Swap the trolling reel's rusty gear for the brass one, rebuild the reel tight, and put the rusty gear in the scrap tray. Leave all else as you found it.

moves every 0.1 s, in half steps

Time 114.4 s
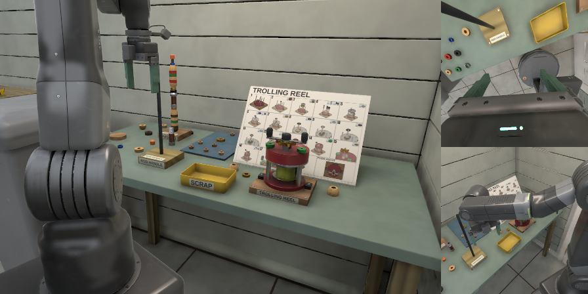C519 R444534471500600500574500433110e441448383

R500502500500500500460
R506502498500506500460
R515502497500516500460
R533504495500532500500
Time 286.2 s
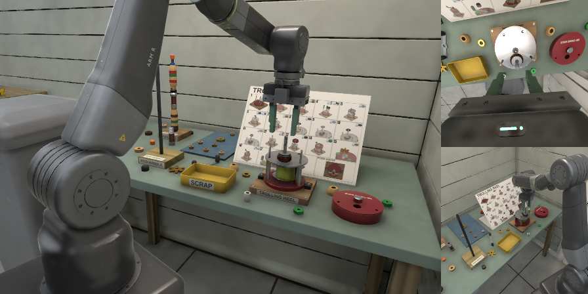C519 R544558449500600500589500453048e478457397

R523510513500488500500
R508530504
R500548500
R499560498
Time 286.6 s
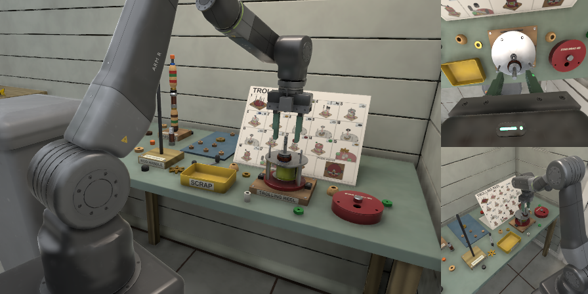C519 R546565450500600500590500457048e482460401

R499562498
R500558500
R500544500
R499526498
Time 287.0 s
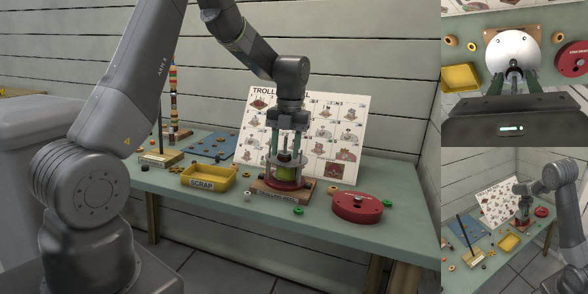C519 R546576450500600500590500457048e485464405

R499512498
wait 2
R499500498500500500460
R499502498500500500460
R500502500500500500460
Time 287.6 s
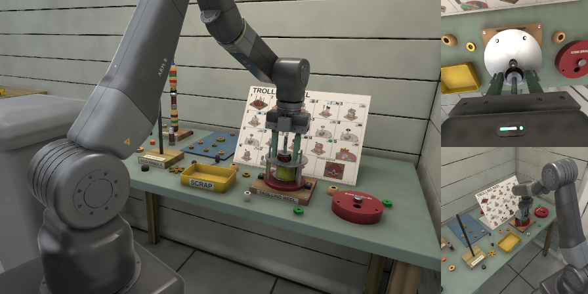C519 R546577450500600500590500457048e486464405

hold
hold
R499500498502500499462
hold
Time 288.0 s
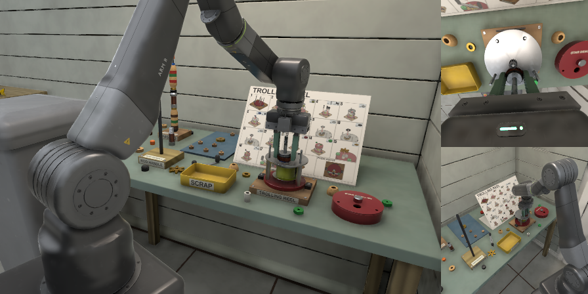C519 R546577450500600500590500457038e486464405

hold
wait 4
R499498498
R499494498
R499490498
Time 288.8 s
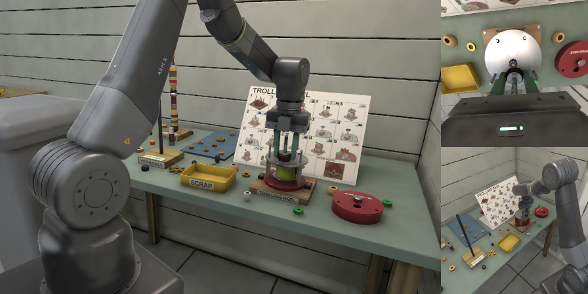C519 R546576450500600500590500457038e486464405

R500488500
R499488498
R498488497
R498488497
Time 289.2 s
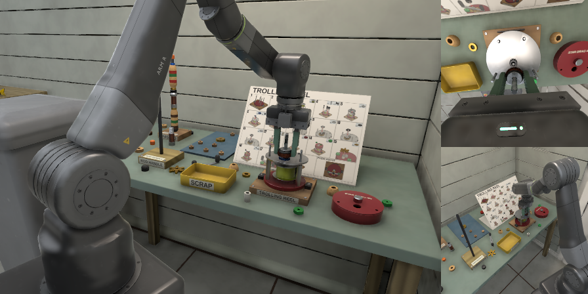C519 R546574450500600501590500457038e485463404

R498490497
hold
R499496498
hold
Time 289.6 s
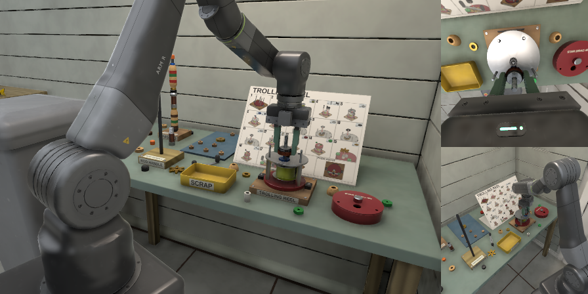C519 R546572450500600500590500457038e484463404

hold
R499496498
R499492498
R499490498
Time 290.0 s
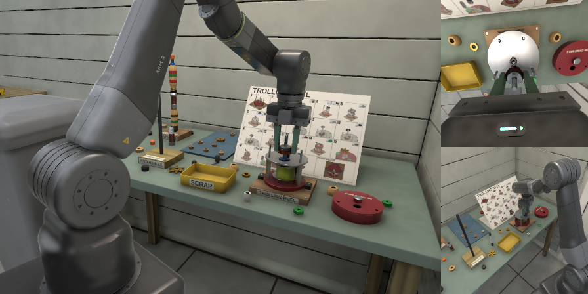C519 R546571450500600500590500457038e484462403

R499488498
R499488498
R499488498
R498488497
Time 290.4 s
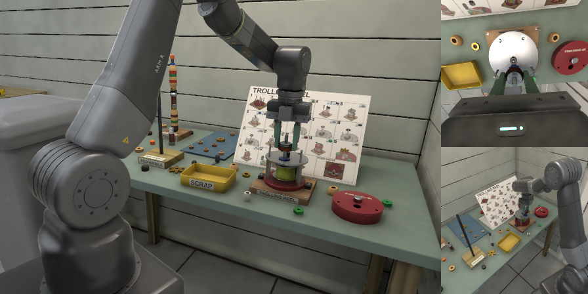C519 R546569450500600501590500457038e484462403

R498488497
R499490498
R499490498
R499490498
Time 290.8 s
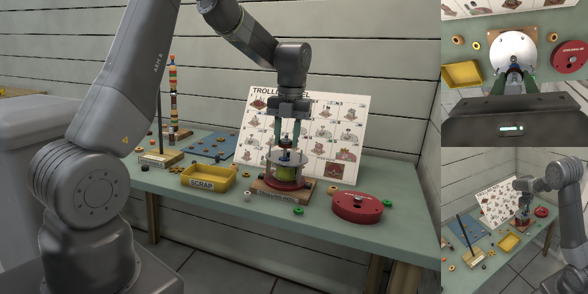C519 R546567450500600500590500457038e483461402

R497488499
R498486501
R500486500
R499488498
